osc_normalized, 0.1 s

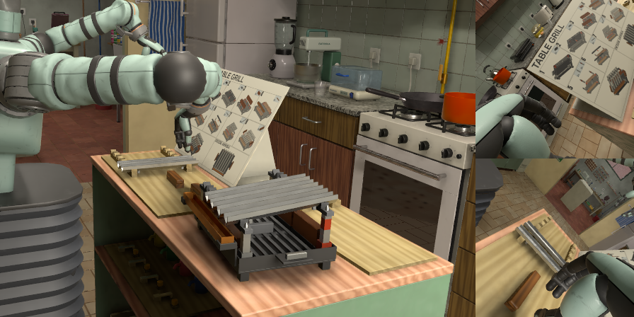R 422 -115 1000, 4 0 -100, 4 100 1, 24, tips 12 21 105, 17 58 105, 4 58 106. L 509 370 1117, 0 -1 -100, -90 44 0, 40, tips 13 -13 104, 18 -65 105, 3 -66 105. Base. Camera -73 -1350 1340, 44 86 -27, 89 -45 4

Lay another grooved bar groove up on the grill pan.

[-0.008, 0.148, -0.024, -0.002, 0.012, 0.006, 0.39, 0.000, 0.000, 0.000, 0.000, 0.000, 0.000, 0.000, 0.000, 0.000, 0.000, 0.003, -0.001, 0.000, 0.000, 0.000, 0.01, 0.000, 0.000, 0.000, 0.000, 0.000, 0.000, 0.000, 0.000, 0.000, 0.000, 0.000, 0.000]
